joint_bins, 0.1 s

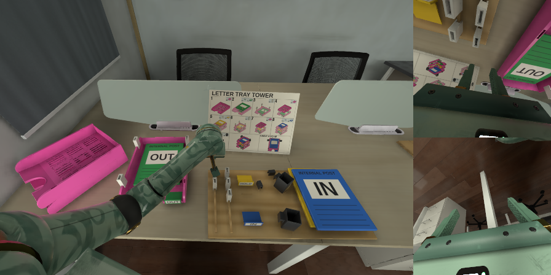R joints -45 -3 19 122 39 -59 -8, 169 -326 725, 41 0 -91, -2 100 -1, 110. L joints 33 10 -30 94 42 -118 88, 545 169 879, 42 15 -90, -35 94 -1, 36. Torso joints 363. Base. Head 20 44. Camera 134 28 1404, 68 25 -69, 34 -94 0

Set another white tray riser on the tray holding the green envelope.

128 128 128 128 128 128 128 255 122 121 123 132 121 124 135 83 128 128 128 128 128 128
